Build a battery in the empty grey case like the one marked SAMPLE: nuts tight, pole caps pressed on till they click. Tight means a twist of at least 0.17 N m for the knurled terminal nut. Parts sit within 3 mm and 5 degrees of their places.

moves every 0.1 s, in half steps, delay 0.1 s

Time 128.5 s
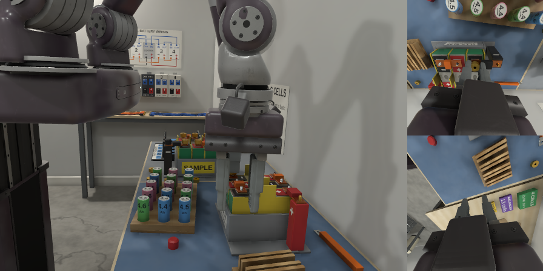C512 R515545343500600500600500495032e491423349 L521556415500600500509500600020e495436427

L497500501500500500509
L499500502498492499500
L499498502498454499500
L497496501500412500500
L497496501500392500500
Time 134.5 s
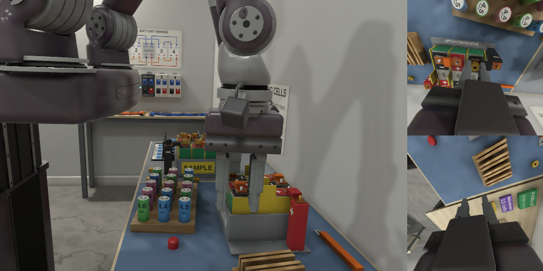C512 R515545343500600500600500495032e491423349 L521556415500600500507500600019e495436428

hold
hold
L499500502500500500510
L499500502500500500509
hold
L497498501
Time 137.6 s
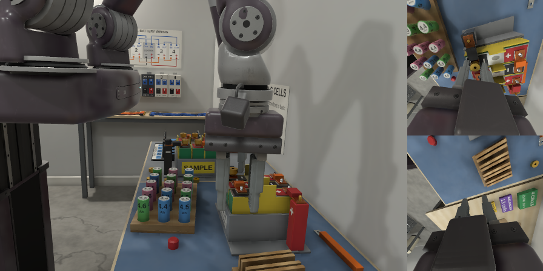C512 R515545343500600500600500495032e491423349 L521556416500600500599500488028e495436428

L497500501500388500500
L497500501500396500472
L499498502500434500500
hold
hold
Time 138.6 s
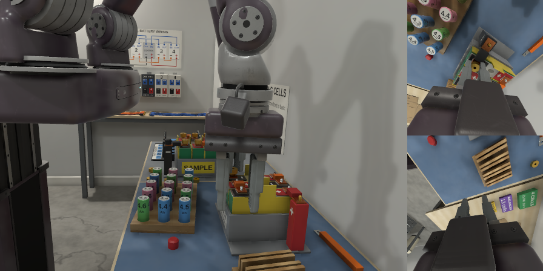C512 R515545343500600500600500495032e491423349 L521556416500600500597500524020e495436428

L497498501500612500500
L497498501500614500500
L497498501500612500500
L497498501500612500500
L497498501500612500500
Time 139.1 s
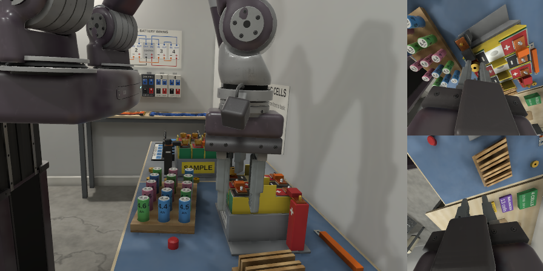C512 R515545343500600500600500495032e491423349 L521556416500600500569500427020e495436428

L497498501500610500500
L497498501500610500500
L497498501500614500500
L497498501500612500500
L497498503500612500500
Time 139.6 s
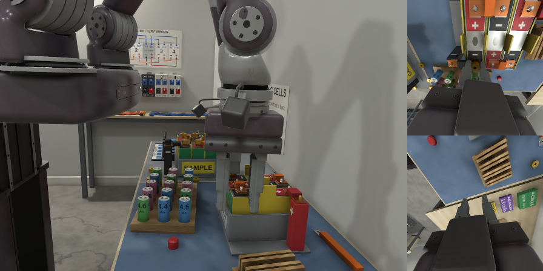C512 R515545343500600500600500495032e491423349 L521556415500600500471500404020e495436428

L497498503500612500500
L497498503500612500500
L497498501500612500500
L497498501500612500500
L497498503500612500500
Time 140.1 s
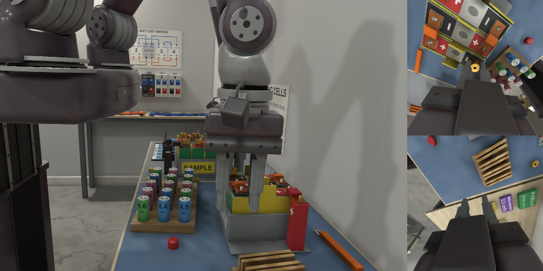C512 R515545343500600500600500495032e491423349 L521556415500600500402500479020e495436428

L497498503500612500500
L499500504501612498500
L499500502501612498500
L499500502500612500500
L499500502500614500500
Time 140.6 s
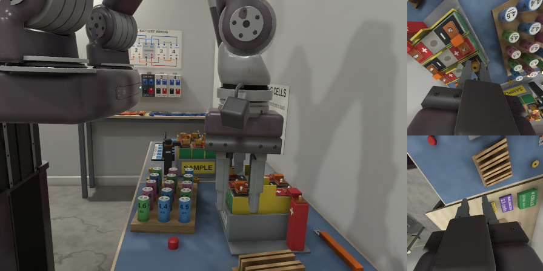C512 R515545343500600500600500495032e491423349 L521557415500600500433500575020e495436428

L499500502501612498500
L499500502501604498500
L499500502500564500500
hold
hold
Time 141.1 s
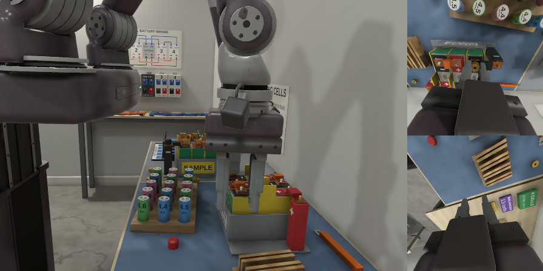C512 R515545343500600500600500495032e491423349 L521557415500600500509500600020e495436428

hold
L499498502498500499510
L499498502498500499509
hold
hold
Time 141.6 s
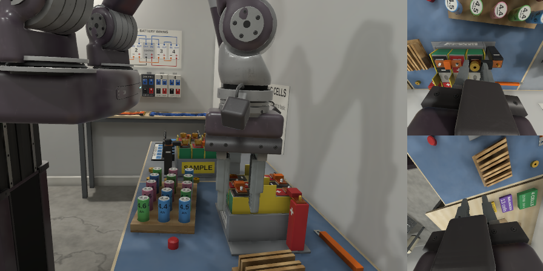C512 R515545343500600500600500495032e491423349 L521557416500600500509500600030e495436428

L497498501501474498500
L497498501500430500500
L497498501500400500500
L497498501500388500500
L497498501500386500500
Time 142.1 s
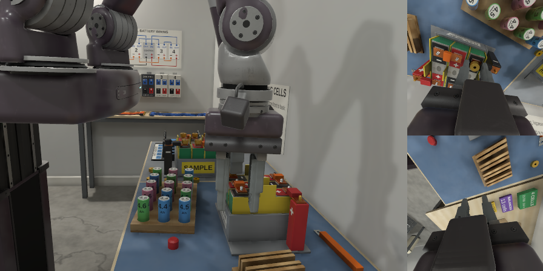C512 R515545343500600500600500495032e491423349 L521556416500600500456500590029e495436428

L497498501500386500500
L497498501500388500500
L497498501500388500500
L499498502500390500500
L499498502500388500500
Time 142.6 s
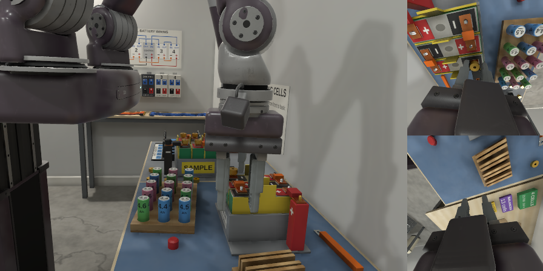C512 R515545343500600500600500495032e491423349 L521556416500600500400500505029e495436428

L497498501500386500500
L497500501500388500500
L497500501498388499500
L497498501498390499500
L497498501500388500500
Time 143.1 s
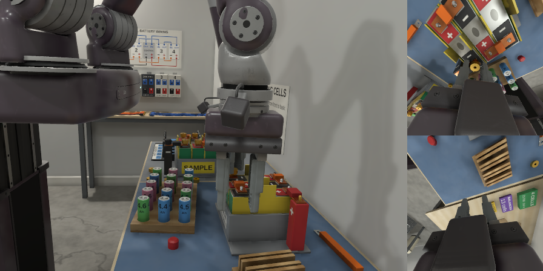C512 R515545343500600500600500495032e491423349 L521556416500600500447500415029e495436428

L497498501500388500500
L497498501498388499500
L499498502498388499500
L499498502500388500500
L497498501500388500500
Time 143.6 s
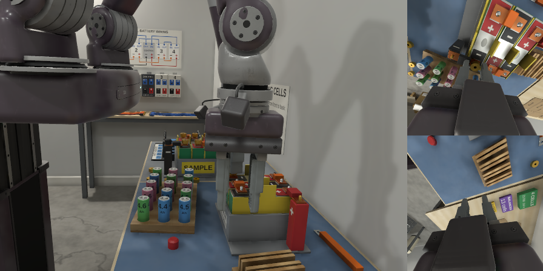C512 R515545343500600500600500495032e491423349 L521556416500600500548500412029e495436428

L498498499500390500500
L497498501498388499500
L497500501498388499500
L497500501500386500500
L497498501500388500500
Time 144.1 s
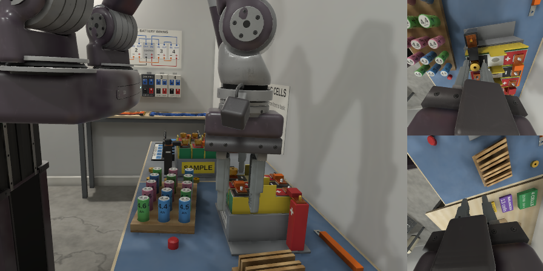C512 R515545343500600500600500495032e491423349 L521556416500600500600500498029e495436428

L499498502500388500500
L499498502500412500472
L497500501500458500500
hold
hold
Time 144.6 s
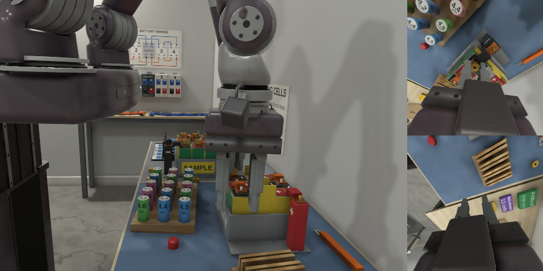C512 R515545343500600500600500495032e491423349 L521556416500600500577500564020e495436428

L498500499501526498500
L498500499501570498500
L497500501498602499500
L497500501498610499500
L497500501500610500500
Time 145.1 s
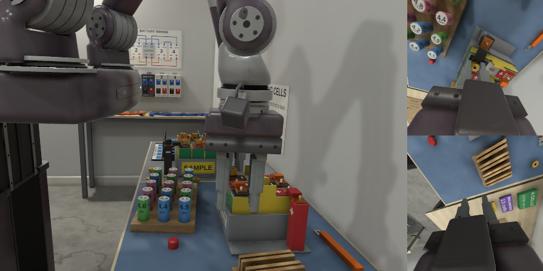C512 R515545343500600500600500495032e491423349 L521556416500600500599500514020e495436428

L498500499500612500500
L497500501500612500500
L497500501500612500500
L497500501500610500500
L497500501500614500500
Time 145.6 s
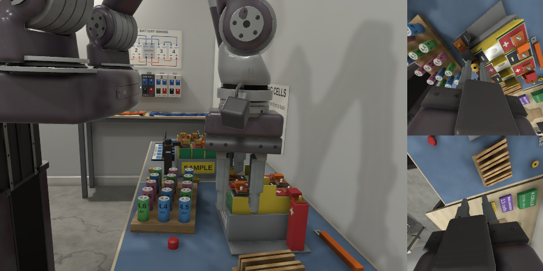C512 R515545343500600500600500495032e491423349 L521556416500600500562500421020e495436428

L497500501500614500500
L497500501500614500500
L497500501500612500500
L497500501500612500500
L497500501501612498500
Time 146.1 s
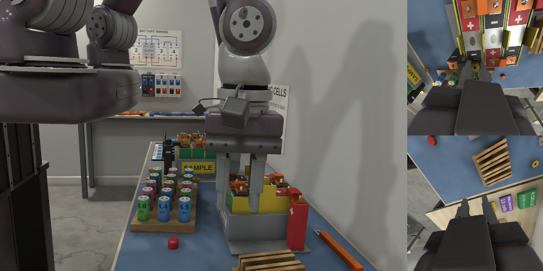C512 R515545343500600500600500495032e491423349 L521556415500600500461500408020e495436428

L497500501501612498500
L497500501500614500500
L497500503500614500500
L497500503500612500500
L497500501500612500500
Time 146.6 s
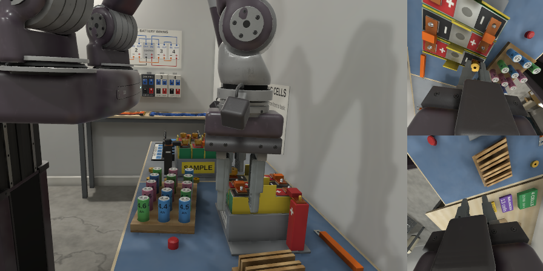C512 R515545343500600500600500495032e491423349 L521556415500600500401500489020e495436428

L497500501501612498500
L497500501501612498500
L499500502500612500500
L499500502500612500500
L499500502501610498500
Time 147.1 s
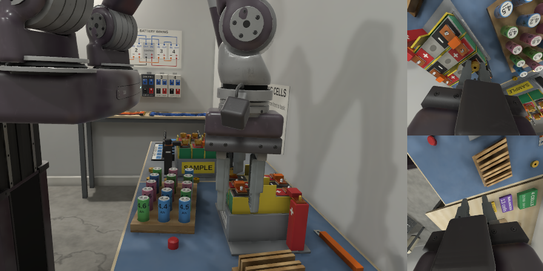C512 R515545343500600500600500495032e491423349 L521556415500600500442500581020e495436428

L499500502501610498500
L499500502500586500500
L499500502500542500500
hold
hold
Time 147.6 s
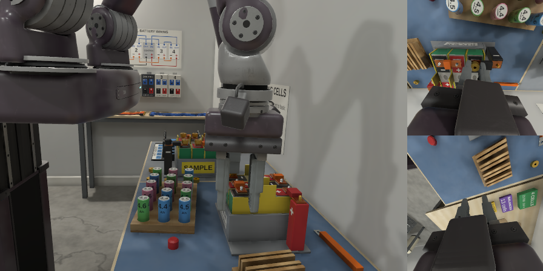C512 R515545343500600500600500495032e491423349 L521556416500600500509500600020e495436428

L499500502500500500510
L499500502500500500509
hold
hold
L498498499499492497500
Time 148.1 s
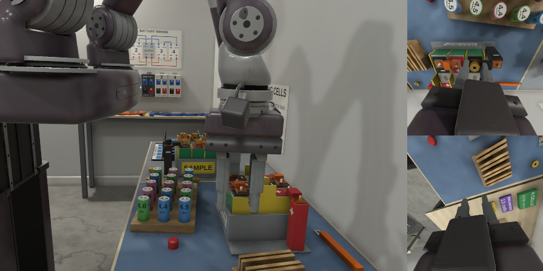C512 R515545343500600500600500495032e491423349 L521557416500600500509500600029e495436428

L497496501498452499500
L497496501500410500500
L497496501500392500500
L497498501500390500500
L497498501500390500500
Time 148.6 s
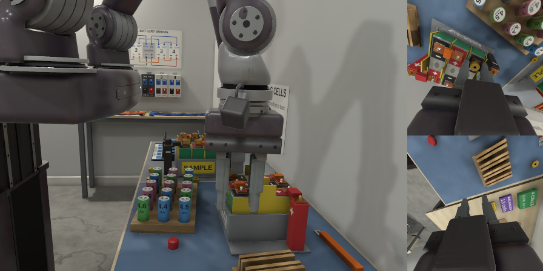C512 R515545343500600500600500495032e491423349 L521556415500600500446500584029e495436428

L497500501500386500500
L497500501500388500500
L499498502500388500500
L499498502500388500500
L497498501500388500500
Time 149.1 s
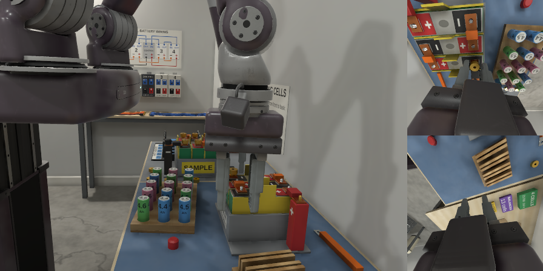C512 R515545343500600500600500495032e491423349 L521556416500600500400500494029e495436428

L497498501500388500500
L497498501498390499500
L497500501498388499500
L497500501500388500500
L499498502500388500500
